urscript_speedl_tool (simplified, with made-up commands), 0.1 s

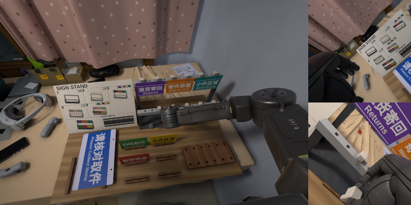R 56 603 381, 11 99 1, -14 0 99, 8, tips 13 24 104, 13 52 105, 5 38 53, -9 35 47, -18 35 43. L -411 239 81, 0 100 0, 14 0 -99, 81, tips 13 10 103, 18 -89 104, 3 -90 105, -11 -90 102, -24 -88 86. Base. Head -8 50. Camera 821, 0 77 64, 100 0 0

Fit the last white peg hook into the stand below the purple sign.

right: speedl(in_tool([0.194, 0.117, -0.073, 0.00, 0.00, 0.00]), a=5)
right: rq_move(255)
right: set_thumb([0.000, 0.000, 0.000])
right: set_index([0.000, 0.000, 0.000])
right: set_middle([0.000, 0.000, 0.000])
right: set_ring([0.000, 0.000, 0.000])
right: set_little([0.000, 0.000, 0.000])
left: speedl(in_tool([0.000, 0.000, 0.000, 0.00, 0.00, 0.00]), a=5)
left: rq_move(0)
left: set_thumb([0.000, 0.000, 0.000])
left: set_index([0.000, 0.000, 0.000])
left: set_middle([0.000, 0.000, 0.000])
left: set_ring([0.000, 0.000, 0.000])
left: set_little([0.000, 0.000, 0.000])
set_base([0.000, 0.000, 0.00])
set_head([0.00, 0.00])
